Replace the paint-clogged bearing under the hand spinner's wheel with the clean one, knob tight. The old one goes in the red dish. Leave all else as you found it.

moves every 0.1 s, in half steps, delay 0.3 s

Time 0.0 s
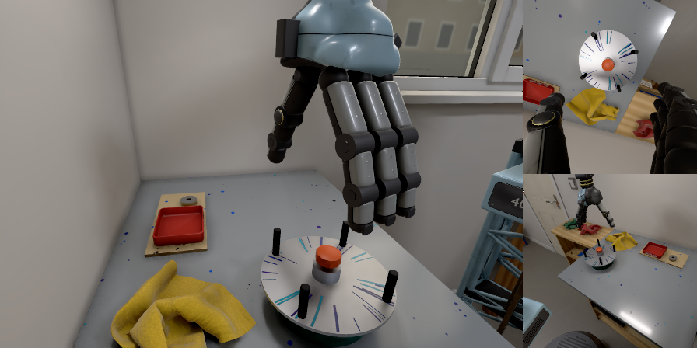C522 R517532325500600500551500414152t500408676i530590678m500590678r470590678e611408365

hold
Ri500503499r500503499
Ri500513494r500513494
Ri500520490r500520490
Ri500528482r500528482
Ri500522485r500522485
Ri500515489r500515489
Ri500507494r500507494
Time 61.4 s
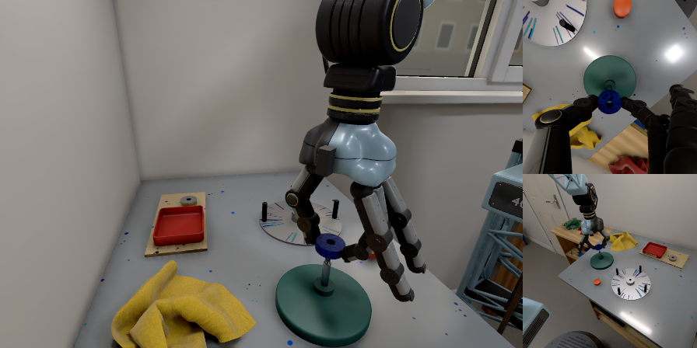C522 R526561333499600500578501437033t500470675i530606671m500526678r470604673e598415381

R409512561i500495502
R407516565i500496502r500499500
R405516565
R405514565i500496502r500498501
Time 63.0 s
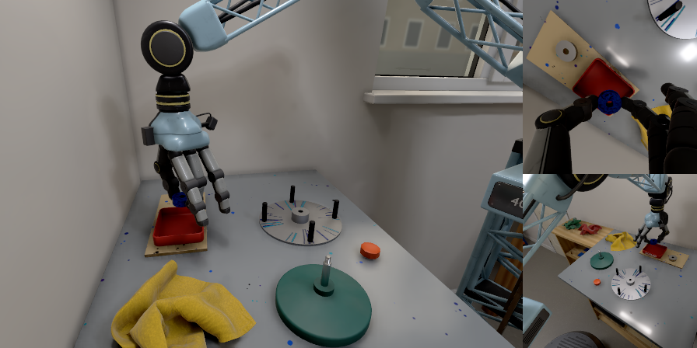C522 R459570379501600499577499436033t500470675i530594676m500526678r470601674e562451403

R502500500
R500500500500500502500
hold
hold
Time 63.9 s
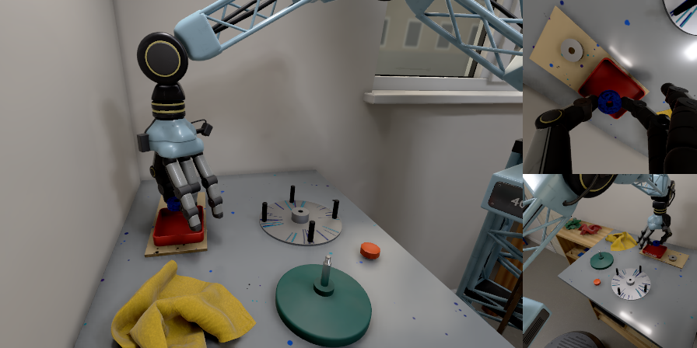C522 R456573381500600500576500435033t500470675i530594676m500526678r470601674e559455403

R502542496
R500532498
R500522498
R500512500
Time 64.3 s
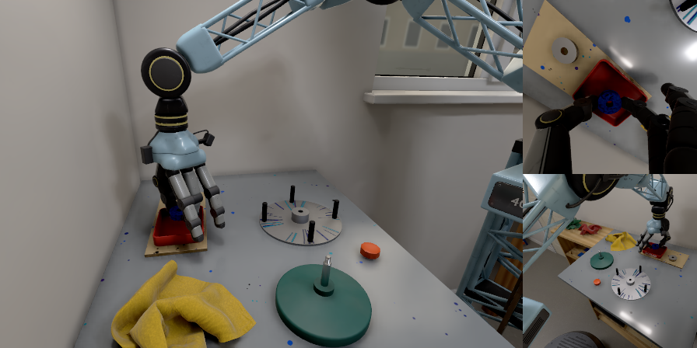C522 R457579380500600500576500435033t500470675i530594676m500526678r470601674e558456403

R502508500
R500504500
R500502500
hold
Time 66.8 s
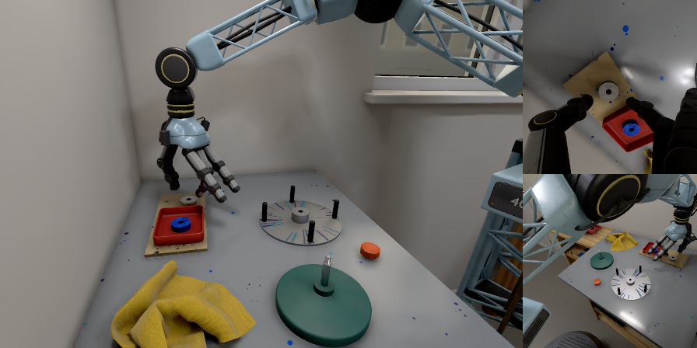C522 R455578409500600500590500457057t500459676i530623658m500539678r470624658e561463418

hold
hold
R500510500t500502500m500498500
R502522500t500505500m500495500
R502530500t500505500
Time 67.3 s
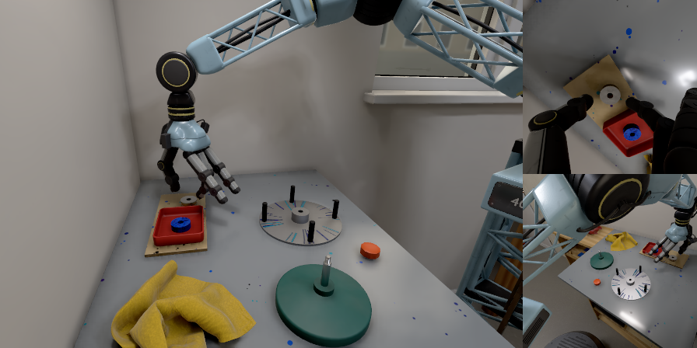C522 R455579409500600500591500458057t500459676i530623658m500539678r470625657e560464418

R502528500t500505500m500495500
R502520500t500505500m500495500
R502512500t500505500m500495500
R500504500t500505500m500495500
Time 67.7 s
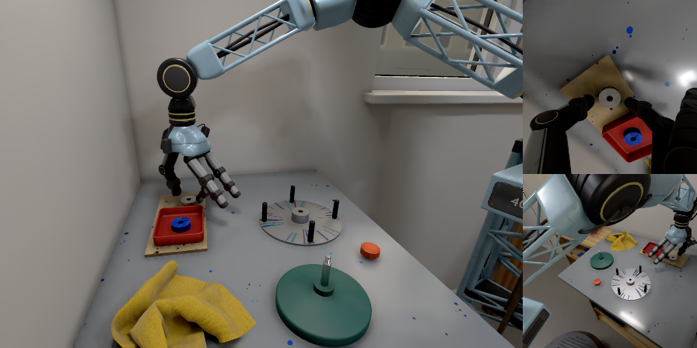C522 R455583409500600500591500458049t500462676i530623658m500535678r470625657e559466418

Rt500505500m500495500
Rt500505500m500495500
Rt500503499i500501499m500496499r500499501
Rt500508497i500498502m500488496r500495504
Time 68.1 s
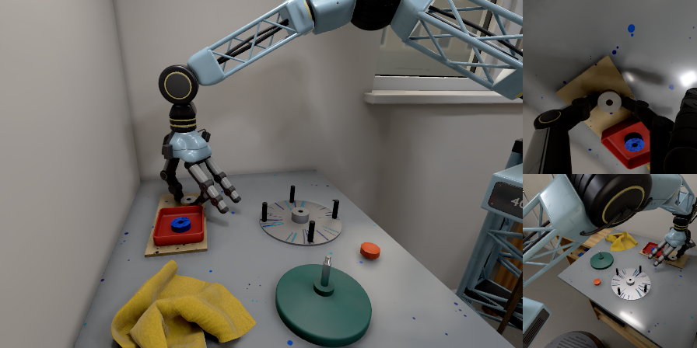C522 R455585409500600500591500458038t500468676i530623658m500529678r470625657e559466419

Rt500513496i500494505m500480494r500493506
R502498498t500514496i500491507m500480493r500493506
R504476496i500491507m500480493r500492506
R507452492t500514496i500494505r500492506
R526436474i500497502r500492506e530452496
R548438450r500492505
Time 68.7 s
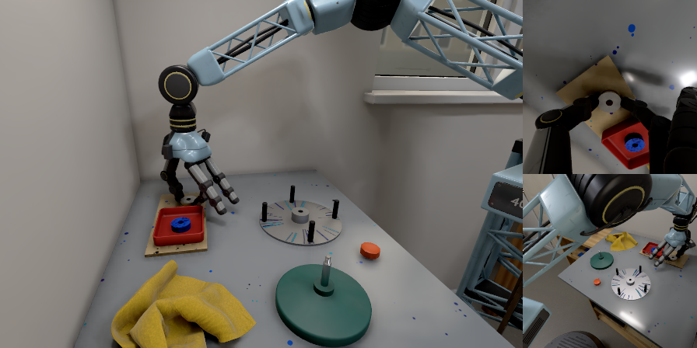C522 R455585409500600500591500458035t500469676i530616664m500528678r470619662e559466419

R566452431i500498501r500492505
R573466419i500497502r500493504
R577478418i500497502r500493504
R579478418i500496502r500494503
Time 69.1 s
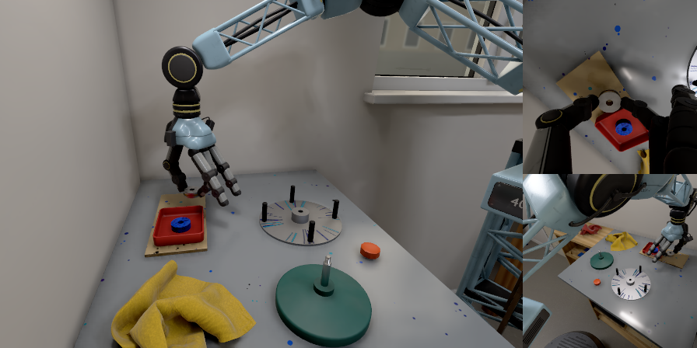C522 R461574402499600500591501458035t500469676i530609670m500528677r470608670e567453416

R579476416i500499501r500495502
R579476416i500499500r500496502
R577478416i500499501r500496502e538450471
R579478418i500502499r500496501
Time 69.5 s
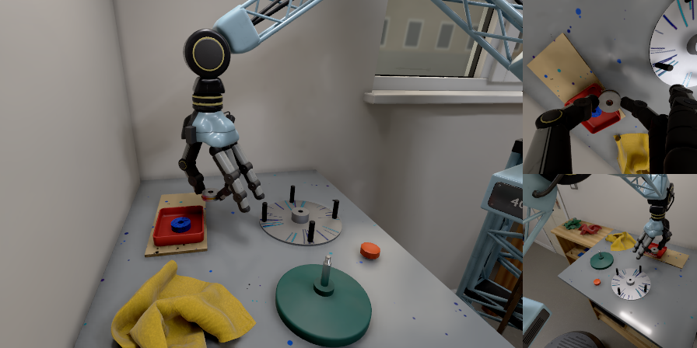C522 R475569388499600501591501457035t500469676i530605672m500528677r470601674e573443411

R579478418
R579478418
R577476418
R577476418
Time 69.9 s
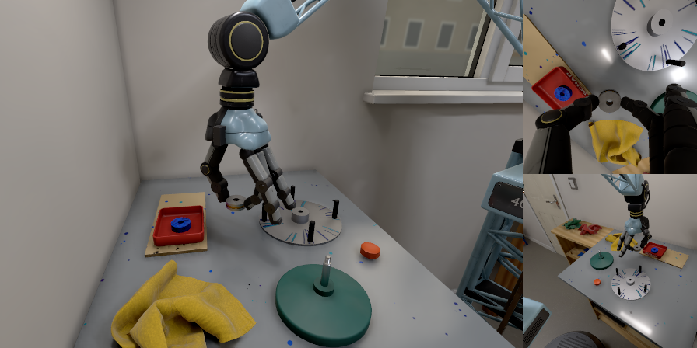C522 R493564368499600500590501457035t500469676i530604673m500528677r470595676e584429402

R577478418
R577478418
R574480422
R570486425
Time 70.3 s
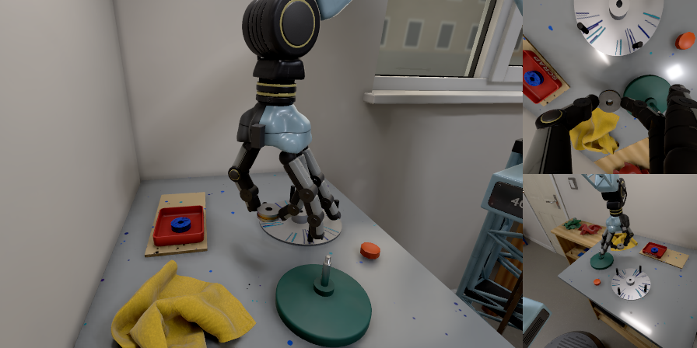C522 R507560354499600500590501457035t500469676i530606672m500528677r470594676e591422395

R555510442
R535532463
R515534485
R504520494
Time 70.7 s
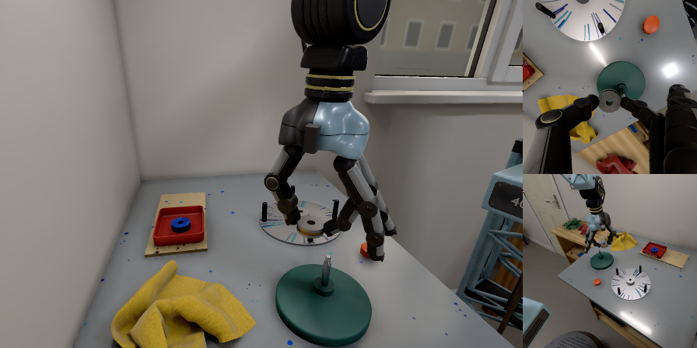C522 R522557338499600500590501457035t500469676i530606672m500528677r470594676e599415386

hold
hold
hold
hold
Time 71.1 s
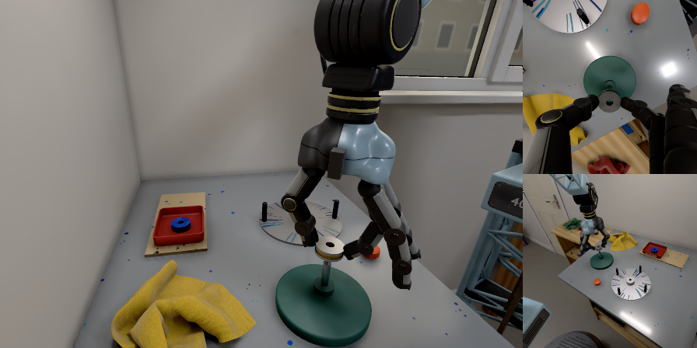C522 R527562333500600500591500458035t500469676i530606672m500528677r470594676e596416384

R500506502
R500514502
R500520502
R500518502
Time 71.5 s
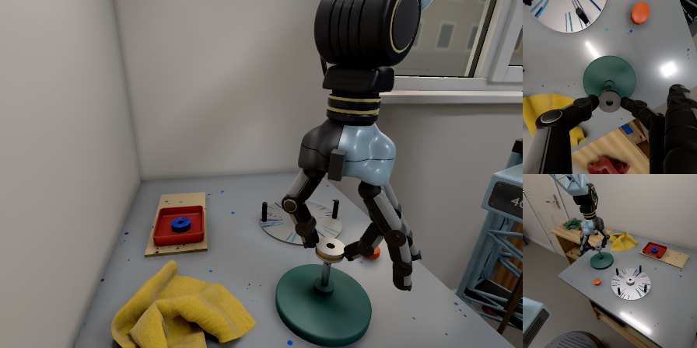C522 R527562333500600500591500458035t500469676i530606672m500528677r470594676e596416384

R502514500
R500510500
R500506500
hold
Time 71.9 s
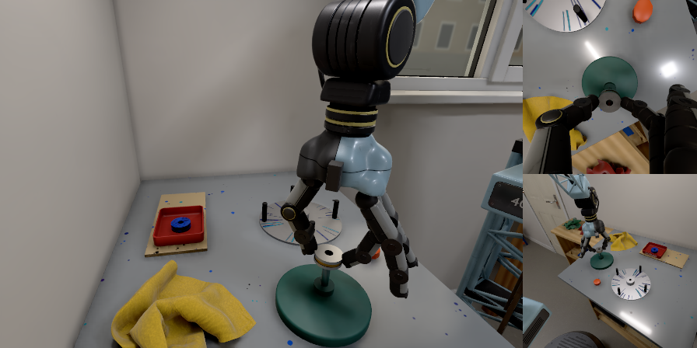C522 R527566333500600500591500457035t500469676i530606672m500528677r470594676e594417384

hold
R500500500500498500500t500507498i500501499m500490497
Rt500501500i500501500m500499500
Rt500499500m500501500
Ri500501499
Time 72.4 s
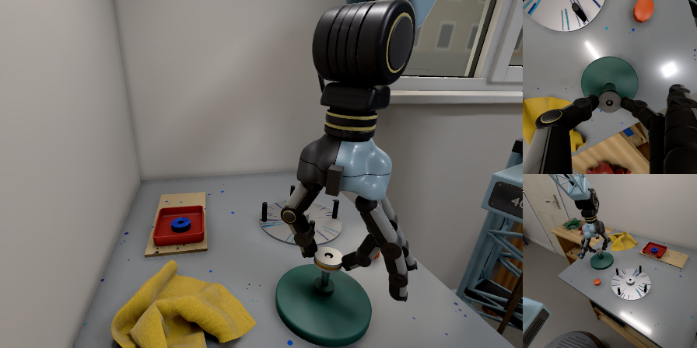C522 R527567333500600500591500458035t500469676i530606672m500528678r470594676e593418384

Rt500499500
R500498500t500499500m500501500r500502499
R500488500498500496500t500497500i500503498m500502500r500504498
R498478498497502492500m500503500
R498480500497502492500i500502499m500502500r500504498
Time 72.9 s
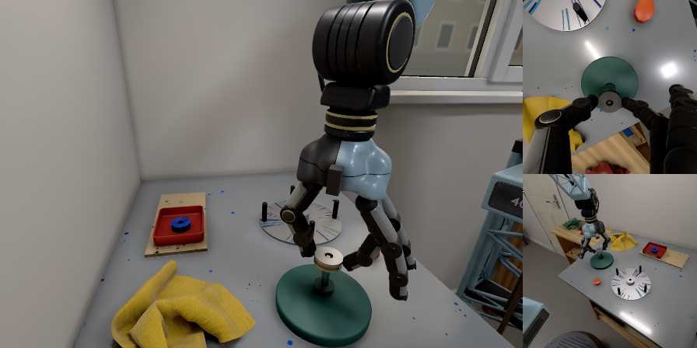C522 R527567333500600500591500458039t500468676i530606672m500530678r470594676e593418384

R498488500i500509494r500512494e499506516
Ri500512491r500520488e499504512
Ri500512490r500519488
Ri500509493
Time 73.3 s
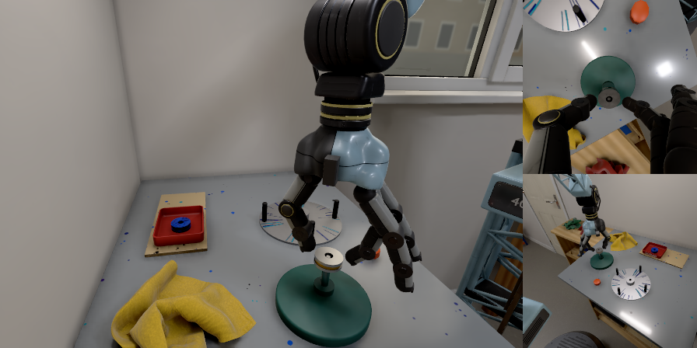C522 R526563333504600498590495458044t500465676i530609670m500532678r470599674e593418387

Ri500508493r500508494
Rt500508501i500504496m500496501r500506496
Rt500507501i500501499
Rt500507501
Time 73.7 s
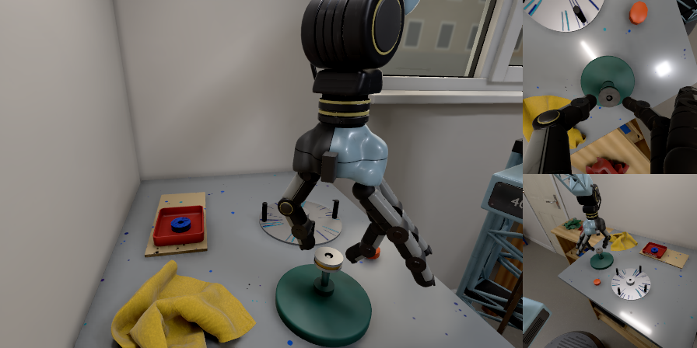C522 R526563333504600498590495458044t500465676i530618663m500532678r470618662e593419388

Rt500509500m500495501
Rt500509499m500495500
Rt500507499m500494500
Rm500494499
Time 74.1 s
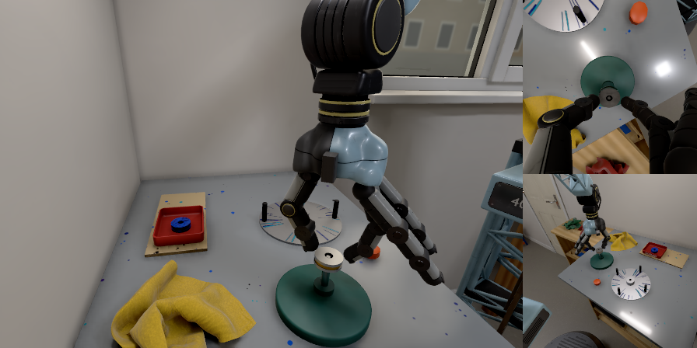C522 R526563333504600498590495458035t500471677i530623659m500529679r470624658e593419388

Rm500494499
hold
hold
hold
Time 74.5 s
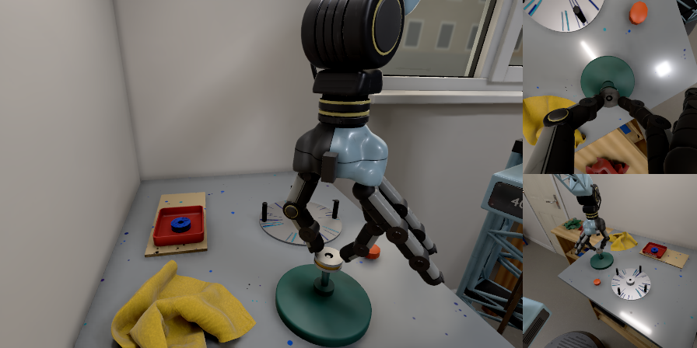C522 R526563333504600498590495458020t500479676i530623659m500522679r470624658e593419388

R500502500m500499500
R500508500
R500514500
R500518500
R500524500m500499500
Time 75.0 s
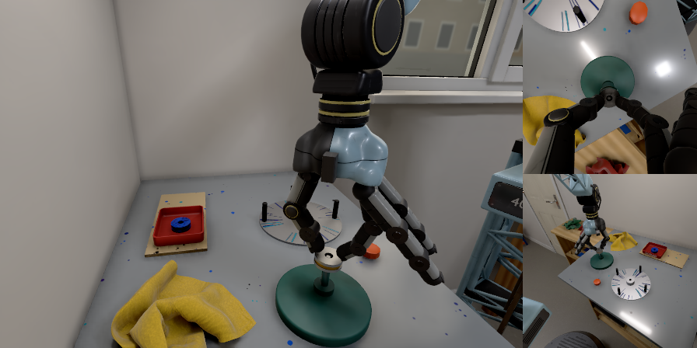C522 R526563333504600498590495458017t500479676i530623659m500519678r470624658e593419388

R500530500
R502534500t500499501m500498501
R502532500t500499502
Rm500497502
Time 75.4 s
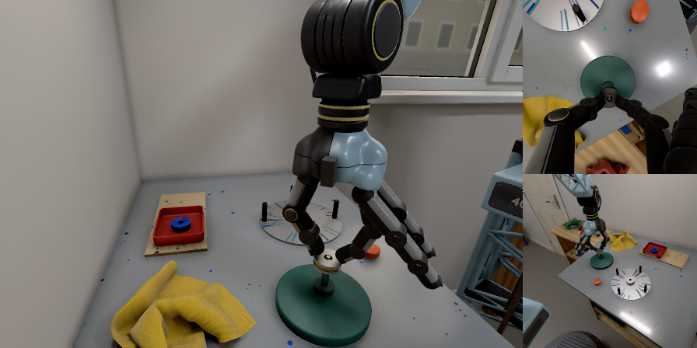C522 R526565333504600498590496458016t500480675i530623659m500519678r470624658e591420387

R500518500
hold
hold
R500526500
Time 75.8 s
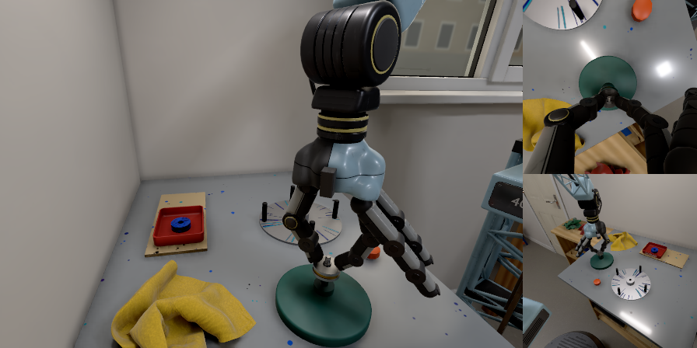C522 R526568333504600498590495458016t500479676i530622659m500518678r470624658e590420387

R500536500
R500544502
R500542502
R500538500
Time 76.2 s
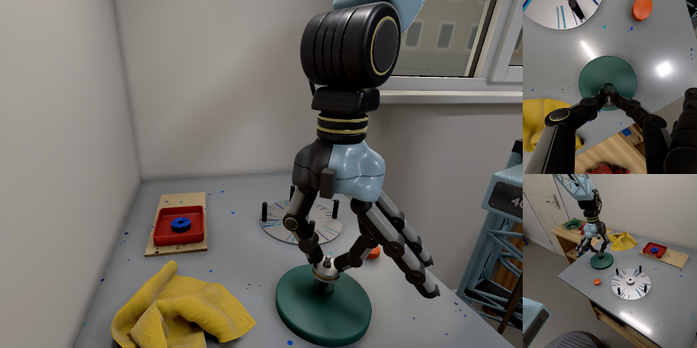C522 R527569333504600498590495458015t500479677i530622659m500518679r470624658e589421387

R500536500
R500532502
R500534502t500500498m500502499
Rt500501498m500503499
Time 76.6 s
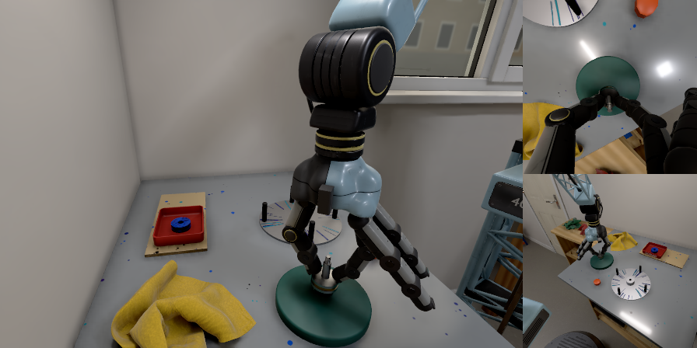C522 R527574333504600498591495458015t500479677i530622659m500518679r470624658e586423387

Rt500500498m500503500
Rm500502502
R502528500t500500502m500497503
R502522500m500496502
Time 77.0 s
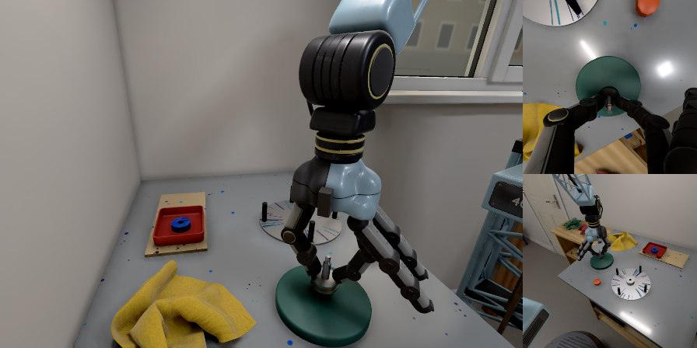C522 R526574333504600498591496458017t500480674i530622659m500520676r470624658e586423387

R502486500t500500501m500499501
R500450502500498498500t500500499m500501499
R500422506500500500500t500498499m500504499
R503420516t500492500i500501499m500509501r500501499
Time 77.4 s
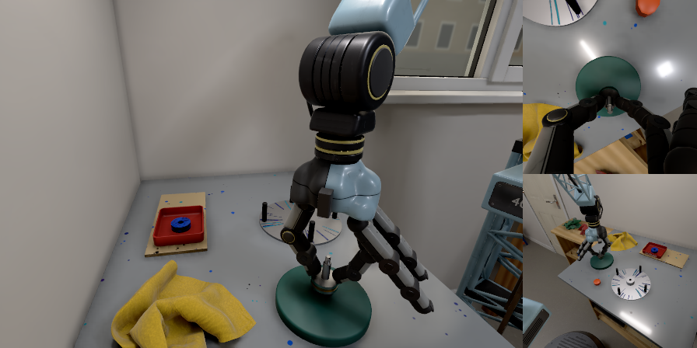C522 R526574333504600498591495458016t500479675i530622659m500519676r470624658e586423387

R501454544500506500500t500487501i500502498m500513502
R498488576500508500500t500485502m500515502
R498510600500510502500t500485501m500515501
R498516608500510502500t500487501m500512501
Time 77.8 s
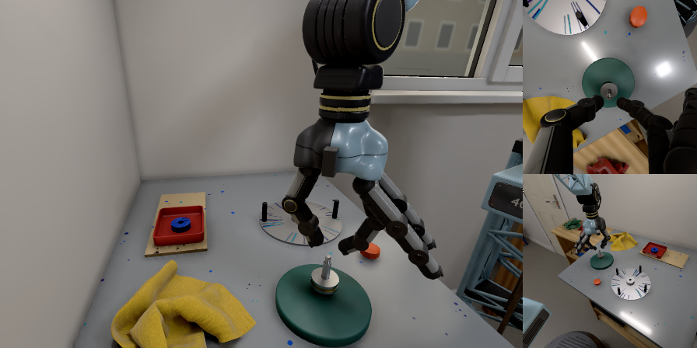C522 R527560337504600498590496457029t500474675i530623658m500526677r470624657e597417388

R499518610502512502500m500507500
R499520612502512502500m500503500
R499518610502512502500t500497500
R499518612502512502500
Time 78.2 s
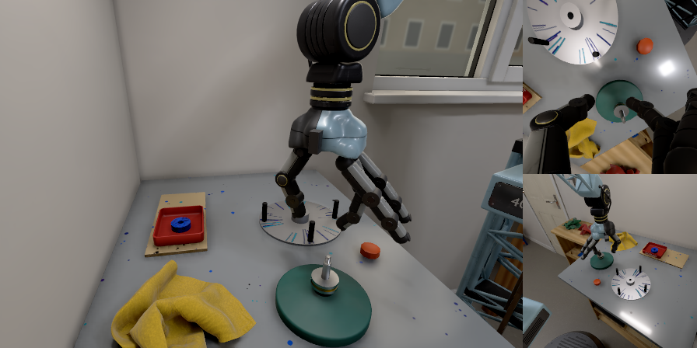C522 R526563358503600498587497450059t500459676i530624657m500541678r470625657e602416396

R497518610504512502500
R498520606504510502500
R499524586504508502500
R499528564502508502500
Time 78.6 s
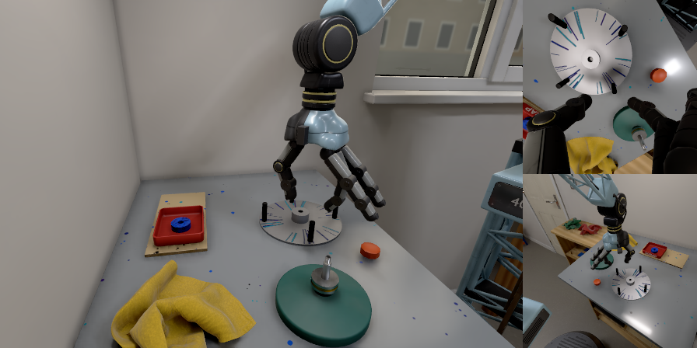C522 R526566380501600499582498443062t500456676i530624657m500542678r470625657e606416403

R499524534
R499516512
R500508500502502500500
hold
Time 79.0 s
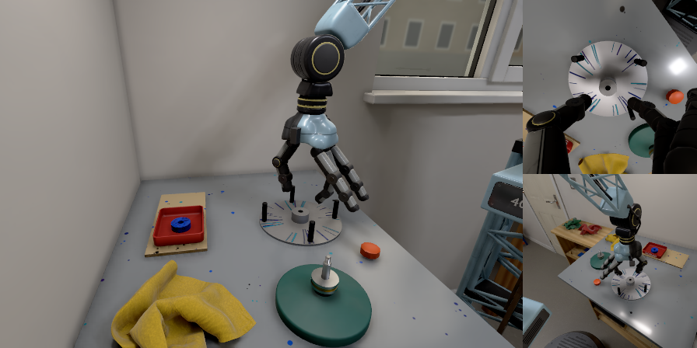C522 R526571394500600499579500439062t500456676i530624657m500542678r470625657e606418408

hold
hold
R500512500t500502500m500498500
R500526500t500505500m500495500
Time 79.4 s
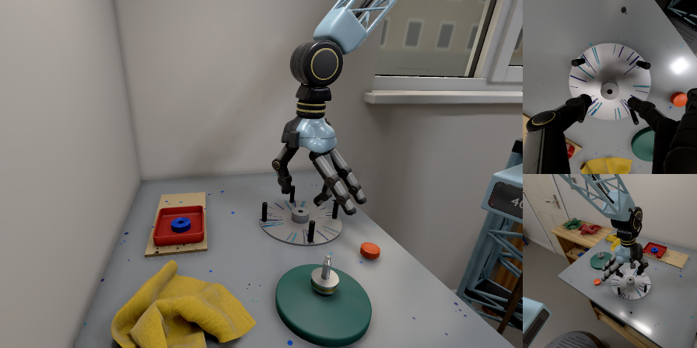C522 R526572394500600500579500438062t500456676i530624657m500542678r470625657e604419408

R500542500
R500550500t500505500m500495500
R502548498t500505500m500495500
R500538500t500505500m500495500
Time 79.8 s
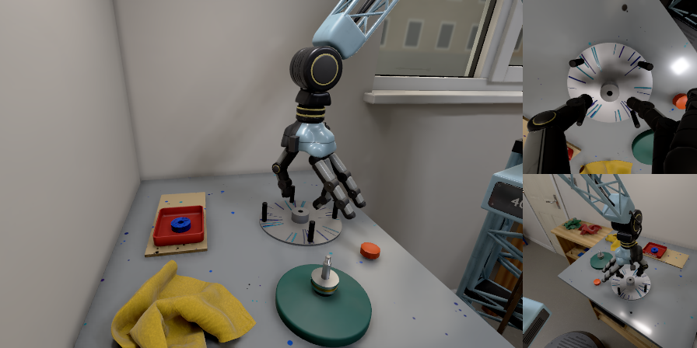C522 R526577394500600500579500438056t500459676i530624657m500538678r470625657e601421409

R502524500t500505500m500495500
R500514500t500505500m500495500
Rt500505500m500495500
Rt500505500m500495500
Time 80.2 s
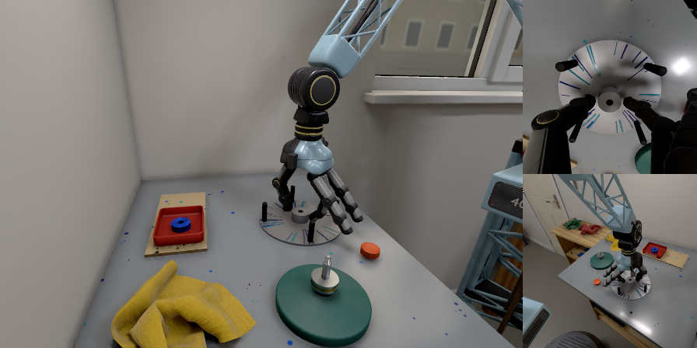C522 R526585394500600500579500438047t500463676i530624657m500533678r470625657e597424410

Rt500501500m500499500
Rt500510497i500497503m500484495r500497503
Rt500521493i500493506m500469488r500493506
Rt500529488i500493506m500458480r500493506
R500496500t500528489i500492506r500492506e505500508
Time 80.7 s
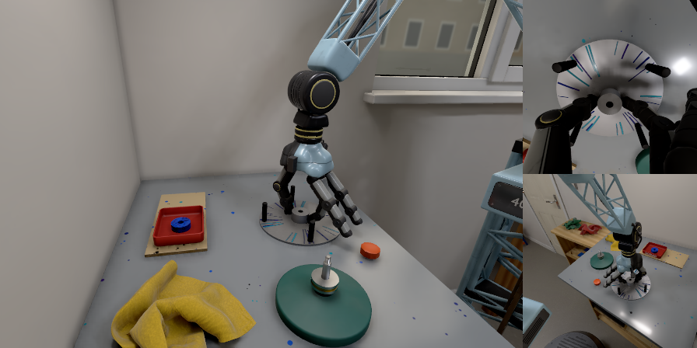C522 R526586394500600500579500438039t500467676i530624657m500530678r470625657e595425410

R500474498500498500500t500528489i500492506m500458481r500492506e520490506
R500446496500496500500i500492506r500492506
R501416482500494500500i500492505r500492505
R503398466500492500500i500492505r500492505
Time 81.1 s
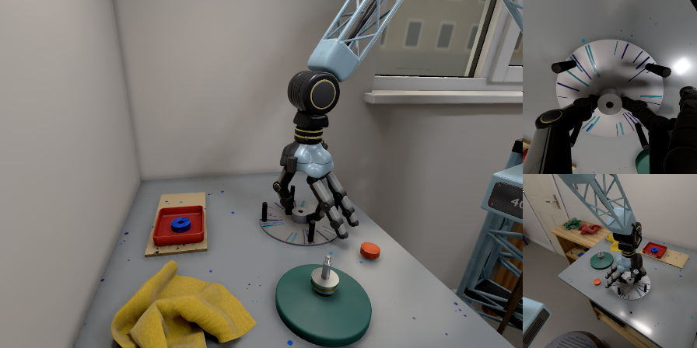C522 R526586394500600500579500438035t500470675i530616664m500528677r470616664e595425411

R501402442500490500500i500492505m500458480r500493504
R500418422500490500500i500492505r500492504
R499444404500492500500
R500460394500492500500i500496502r500494503
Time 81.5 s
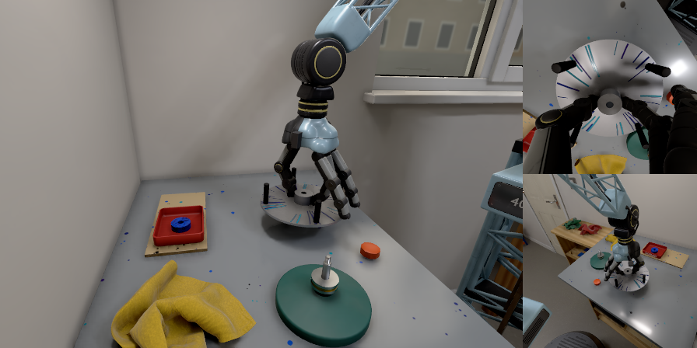C522 R526569390500600500581500442035t500469675i530606670m500528678r470606671e605419408

R503472388498490498500r500494503
R503476388498490500500
R501478388498492500500i500498501
R503478388500492500500
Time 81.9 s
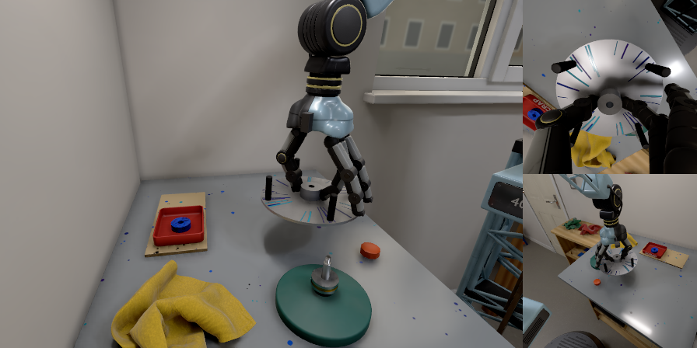C522 R526558367500600501586501448035t500469675i530599675m500528678r470598675e609413396

R501482390500490500500
R502488398498490500500
R502510424498494500500
R502530452498496500500
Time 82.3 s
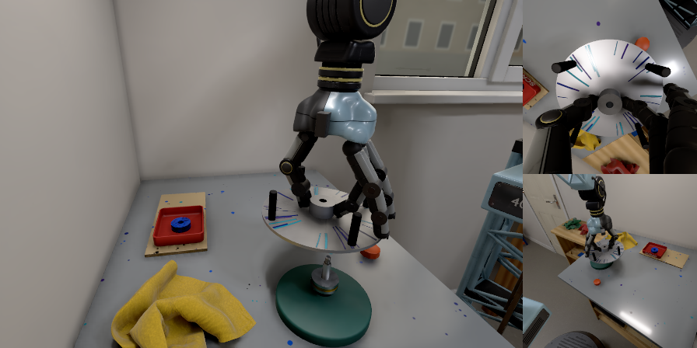C522 R526554344500600501589501454035t500469675i530598676m500528678r470595676e606412388

R500532478500496500500
R499518492
hold
R500498502
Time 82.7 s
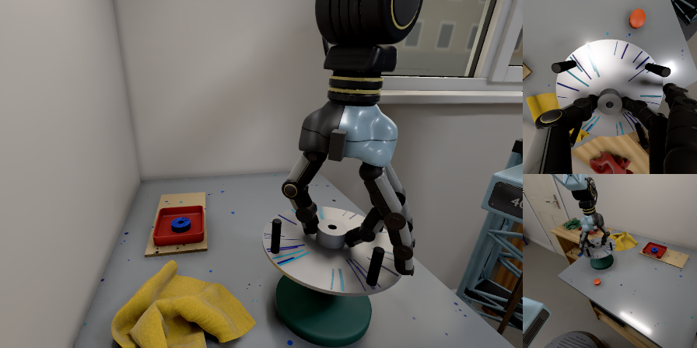C522 R527558333500600500590500457035t500469675i530597676m500528678r470595676e600414385

hold
hold
R502504500
R500512500
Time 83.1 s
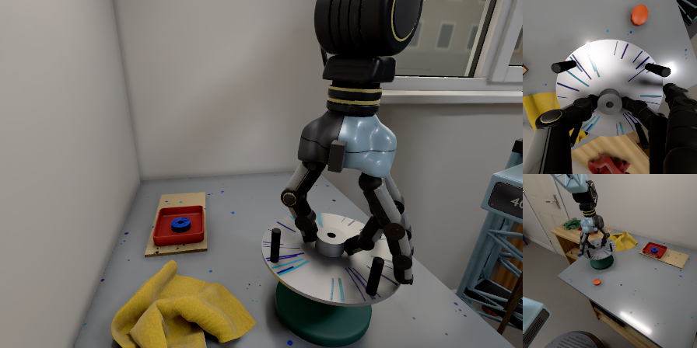C522 R526560333500600500591500458035t500469675i530597676m500528678r470595676e598415384

R500518500
R500518500
R502518500
R502516500
